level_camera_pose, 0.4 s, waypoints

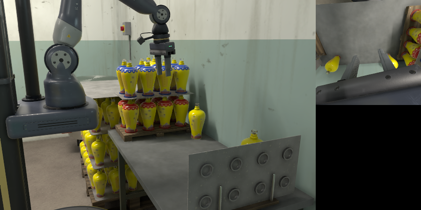R 23 130 1108, 7 100 5, -57 0 82, 48. Base. Camera 504, 0 23 97, 100 1 0
R506532527507600505443500582048 B500500500

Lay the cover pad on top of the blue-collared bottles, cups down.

R525543498514599508448500585048
